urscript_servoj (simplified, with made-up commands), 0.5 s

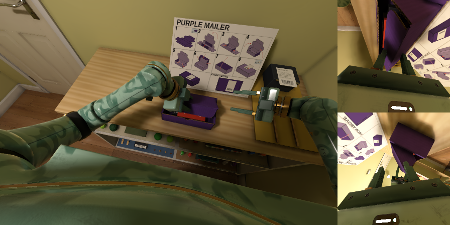R joints 15 42 -15 106 116 -72 -84, 452 -176 146, 27 86 -43, -78 -6 -62, 54. L joints 36 20 -49 119 71 -101 0, 413 -2 131, 27 -51 -82, 95 0 31, 39. Torso joints 354. Base. Camera 124 13 571, 47 10 -88, 21 -98 0
right: servoj([0.2601, 0.7313, -0.2572, 1.8552, 2.0320, -1.2551, -1.4582])
right: rq_move(130)
left: servoj([0.6216, 0.3577, -0.8469, 2.0795, 1.2412, -1.7600, -0.0078])
left: rq_move(164)
set_torso([0.354])
set_base([0.000, 0.000, 0.0000])

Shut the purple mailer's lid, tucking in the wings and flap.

right: servoj([0.2628, 0.7299, -0.2590, 1.8511, 2.0355, -1.2579, -1.4589])
left: servoj([0.4451, 0.3934, -0.9005, 2.1529, 0.7909, -1.4994, -0.1922])
set_base([0.000, 0.000, -0.0001])
